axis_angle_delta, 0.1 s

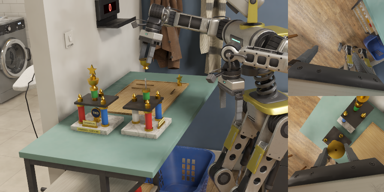R 482 -119 320, 32 9 -94, 27 -96 0, 52. L 308 351 229, 0 0 -100, 0 -100 0, 110. Base. Camera 937 1616 793, -23 -91 -34, -96 26 -5

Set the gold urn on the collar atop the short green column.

right position: 0.6 1.9 -1.3; rotation: 0.82 -0.57 0.00 0.2; gripper: 4.2
left position: 0.0 0.0 0.0
